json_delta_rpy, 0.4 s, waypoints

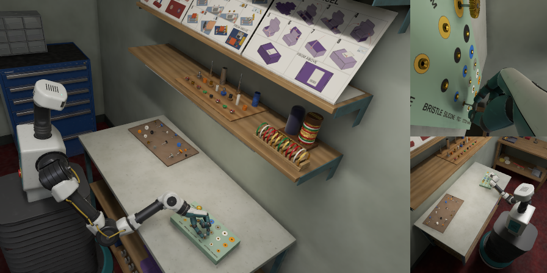R 573 -541 60, 3 -77 -63, 100 -1 6, 6, tips 15 32 125, 16 61 126, 6 43 70, -10 41 62, -21 40 56. Base. Camera 3 -1207 1189, 49 67 -57, 85 -51 13

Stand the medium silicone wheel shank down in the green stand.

{"arm": {"position": {"x": 23.3, "y": -5.6, "z": 23.3}, "rotation": {"roll": 7.0, "pitch": 6.8, "yaw": 8.3}, "grip": 0.19, "thumb": {"thumb_x": -0.1, "thumb_y": -7.7, "thumb_z": -0.1}, "index": {"index_x": -1.2, "index_y": 8.8, "index_z": 0.0}, "middle": {"middle_x": 0.0, "middle_y": 0.0, "middle_z": 2.0}, "ring": {"ring_x": 0.0, "ring_y": 0.0, "ring_z": 2.0}, "little": {"little_x": -0.1, "little_y": -1.0, "little_z": 3.4}}, "base": {"forward": -0.1, "left": 0.2, "turn_left": 0.0}}
